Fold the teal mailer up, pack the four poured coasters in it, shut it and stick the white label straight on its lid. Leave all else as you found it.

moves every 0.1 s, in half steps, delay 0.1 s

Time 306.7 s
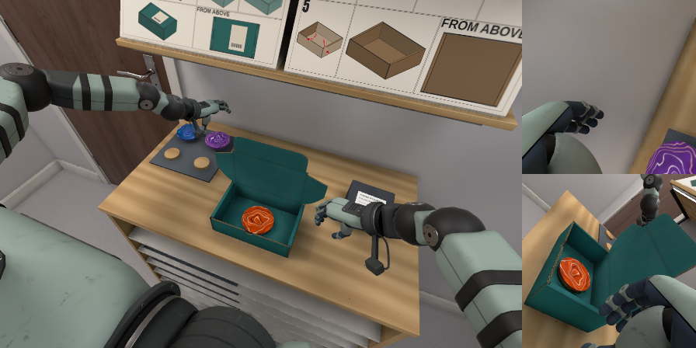C548 R541627325487598512430483569032t512517604i517561605m503561605r490562602e563563238 L467633428513594532435532431081t512520598i518401598m503401600r489401597e385568367

hold
hold
hold
hold
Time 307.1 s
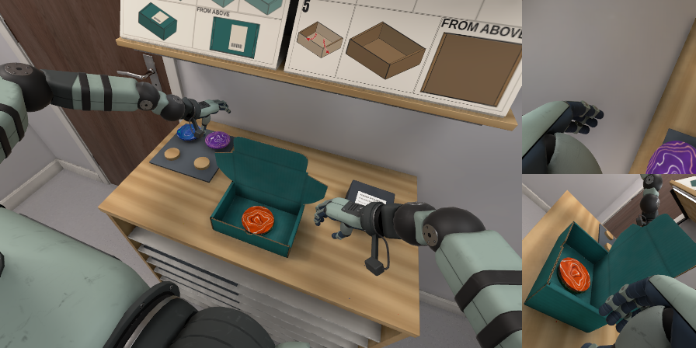C548 R541627325487598512430483569032t512517604i517561605m503561605r490562602e563563238 L467633428513594532435532431081t512520598i518401598m503401600r489401597e386568367

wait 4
L500524502486500505500t500496501i500503502m500503502r500503502
L502550506473500511500i500502501m500501500
L504562508467500514500t500499500i500501501m500501501r500501501
L502560506467500514500t500499500i500501500r500501501
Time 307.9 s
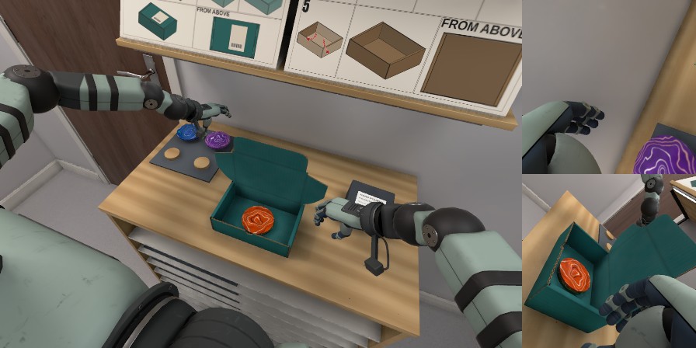C548 R541627325487599512430483569032t512517604i517561605m503561605r490562602e563563238 L468640429508598519433519428081t513517599i518403600m503402600r490403598e394571367

L500556504473500511500t500498501i500503501m500501501
L500552500480500509500t500501500i500502501
L498544498490500504500t500501500i500499500
L498534498t500497501i500501500m500502500r500505502
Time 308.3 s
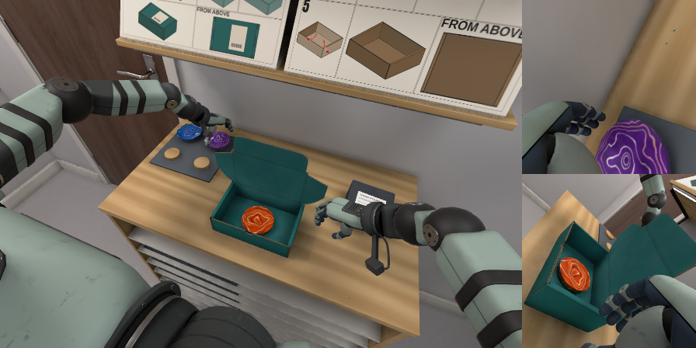C548 R541627325487598512430483569032t512517604i517561605m503561605r490562602e563563238 L468652429500600500433500426081t512517599i518405600m503403601r490403599e406577366

L496518498t500495502i500502501m500502501
L496506498500500500500m500502501r500505502
hold
Lt500495502
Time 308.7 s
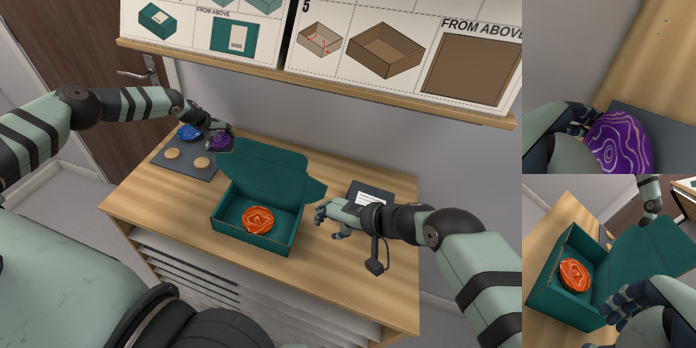C548 R541627325487598512430483569032t512517604i517561605m503561605r490562602e563563239 L468655429500600500433500426081t512517600i517404600m503404602r490408601e407578365

L496504498i500503501r500501501
L496496498
L496488498
L496488498t500496501m500502501
